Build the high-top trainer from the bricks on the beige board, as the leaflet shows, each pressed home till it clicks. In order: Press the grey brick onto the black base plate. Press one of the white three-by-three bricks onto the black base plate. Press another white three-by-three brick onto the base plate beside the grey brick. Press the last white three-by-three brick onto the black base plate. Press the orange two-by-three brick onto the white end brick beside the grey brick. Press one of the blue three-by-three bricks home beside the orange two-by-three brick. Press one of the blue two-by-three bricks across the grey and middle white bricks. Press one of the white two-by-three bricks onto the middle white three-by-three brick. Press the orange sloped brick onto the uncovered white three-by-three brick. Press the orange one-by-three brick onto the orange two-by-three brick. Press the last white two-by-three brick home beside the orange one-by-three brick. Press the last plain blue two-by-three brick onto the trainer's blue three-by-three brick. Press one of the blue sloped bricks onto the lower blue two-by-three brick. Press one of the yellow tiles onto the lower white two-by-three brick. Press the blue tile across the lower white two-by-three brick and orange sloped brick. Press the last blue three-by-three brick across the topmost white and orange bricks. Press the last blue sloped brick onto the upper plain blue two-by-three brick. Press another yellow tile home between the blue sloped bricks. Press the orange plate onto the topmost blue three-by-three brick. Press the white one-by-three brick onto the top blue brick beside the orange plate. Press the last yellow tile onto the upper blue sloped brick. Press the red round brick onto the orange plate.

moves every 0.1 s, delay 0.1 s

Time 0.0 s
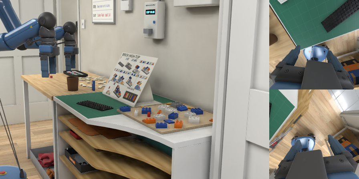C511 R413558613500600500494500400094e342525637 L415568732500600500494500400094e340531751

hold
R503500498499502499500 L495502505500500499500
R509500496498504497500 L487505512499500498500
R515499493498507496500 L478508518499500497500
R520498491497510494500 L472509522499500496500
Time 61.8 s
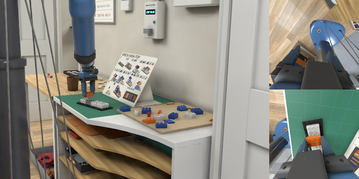C511 R440602710501600499570500572046e449532633 L363592633498600492590499457094e342531561

R495505506
R499503502
hold
hold
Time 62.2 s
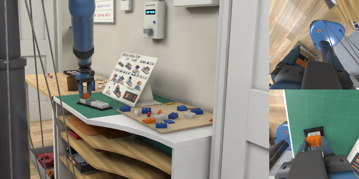C511 R438603713500600500571500571046e448531635 L363592633498600492590499457094e342531561

hold
hold
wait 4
R500501500
R501503500
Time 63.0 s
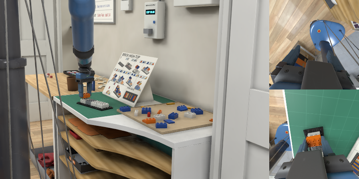C511 R438603713500600500571500571046e448531635 L363592633498600492590499457094e342531561

R501503500
R500503500
R500504500
R500503500
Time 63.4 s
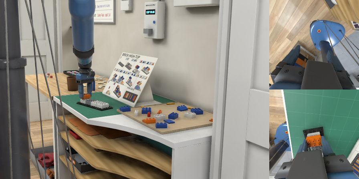C511 R438605713500600500571500571046e448530635 L363592633498600492590499457094e342531561

R500502500
hold
hold
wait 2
R500504500
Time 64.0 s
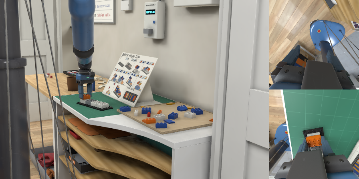C511 R438605713500600500571500571046e448530636 L363592633498600492590499457094e342531561

R500506500
R500509499
R500511499
R500512499
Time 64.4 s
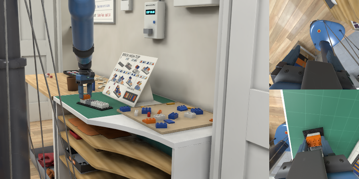C511 R438606713500600501571500571046e448529636 L363592633498600492590499457094e342531561

R500512499
hold
R501513499
hold
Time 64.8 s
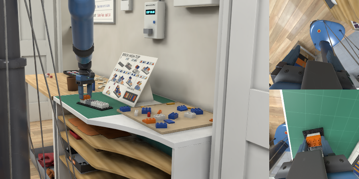C511 R438606713500600500571500571046e448529637 L363592632498600492590499457094e342531561

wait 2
R500506499
R500501499499500500512
R500500499
hold
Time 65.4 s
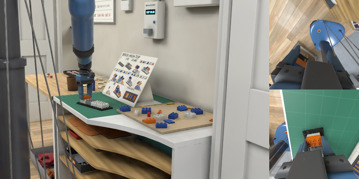C511 R438606713500600500571500571046e448530636 L363592633498600492590499457094e342532561

hold
R500498499
R500495500
R501492500
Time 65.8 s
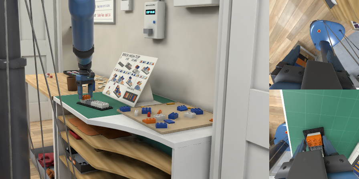C511 R438606713500600500571500571058e448530636 L363592633498600492590499457094e342531561

R503487499500499500500
R507482495500498500500
R517483488500496500500
R528487481500493500500
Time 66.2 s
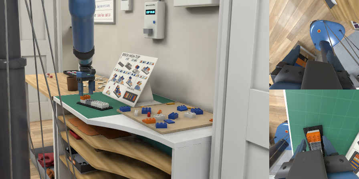C511 R440599712500600500569500572058e450534631 L363592633498600492590498457094e342531561

R540494474500490500500
R549500468500488500500
R553503465500487500500
R553503464499487500500
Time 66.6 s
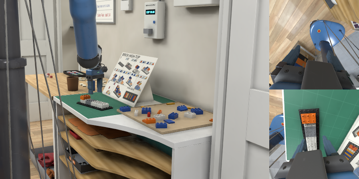C511 R459597700500600500557500582058e458543618 L363592633498600492590498457094e343531561

R553503464499487499500
R554503464500487499500
R554504464500486500500
R554504464499486500500
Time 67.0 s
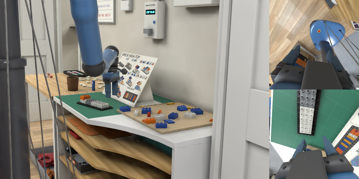C511 R482598684500600500539500592058e465549606 L363592633498600492590498457094e343531561

R554503465499487499500
R554503465500487499500
R552505465500487500500
R549505468500488499500
